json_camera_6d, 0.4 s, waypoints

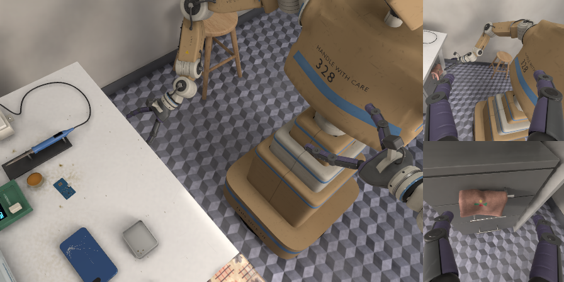R -267 -38 1170, -75 62 24, -49 -76 43, 126, tips 0 -74 146, 0 75 146. L 261 -24 654, -41 -59 70, 84 -54 4, 126, tips 0 75 146, 0 -74 147. Camera 1097, 6 -52 -85
{"right": {"position": [-0.267, -0.038, 1.170], "rotation": [-0.445, -0.208, -0.871, -0.488, -0.759, 0.431], "gripper": 0.126, "thumb": [0.000, -0.074, 0.146], "index": [0.000, 0.075, 0.146]}, "left": {"position": [0.261, -0.024, 0.654], "rotation": [-0.352, -0.603, -0.716, 0.840, -0.541, 0.042], "gripper": 0.126, "thumb": [0.000, 0.075, 0.146], "index": [0.000, -0.074, 0.147]}}

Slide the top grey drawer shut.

{"done": true}
